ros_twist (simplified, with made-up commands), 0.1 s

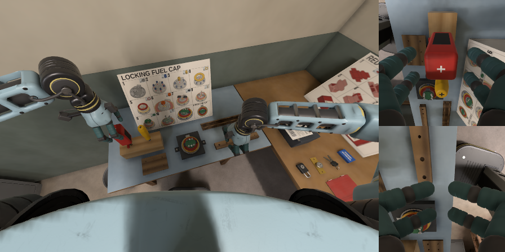R 330 -181 115, 0 0 -100, -96 -27 0, 13, tips 19 -15 109, 19 14 109, -19 15 109, -19 -14 109. L 343 268 225, 0 0 -100, 96 28 0, 61, tips 19 39 131, 19 -39 131, -19 -39 131, -19 39 131. Base. Head 0 60. Camera 119 0 633, 50 0 -87, 0 -100 0

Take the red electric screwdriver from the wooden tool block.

right_twist: {linear: {x: 0.000, y: 0.000, z: 0.000}, angular: {x: 0.00, y: 0.00, z: 0.00}}
right_gripper: {position: 0.013}
right_thumb: {thumb_x: 0.000, thumb_y: 0.000, thumb_z: 0.000}
right_index: {index_x: 0.000, index_y: 0.000, index_z: 0.000}
right_middle: {middle_x: 0.000, middle_y: 0.000, middle_z: 0.000}
right_ring: {ring_x: 0.000, ring_y: 0.000, ring_z: 0.000}
left_twist: {linear: {x: 0.001, y: -0.006, z: -0.103}, angular: {x: 0.00, y: -0.05, z: -0.06}}
left_gripper: {position: 0.062}
left_thumb: {thumb_x: 0.000, thumb_y: 0.000, thumb_z: 0.000}
left_index: {index_x: 0.000, index_y: 0.000, index_z: 0.000}
left_middle: {middle_x: 0.000, middle_y: 0.000, middle_z: 0.000}
left_ring: {ring_x: 0.000, ring_y: 0.000, ring_z: 0.000}
cmd_vel: {linear: {x: 0.000, y: 0.000}, angular: {z: 0.00}}
head: {pan: 0.00, tilt: 0.00}
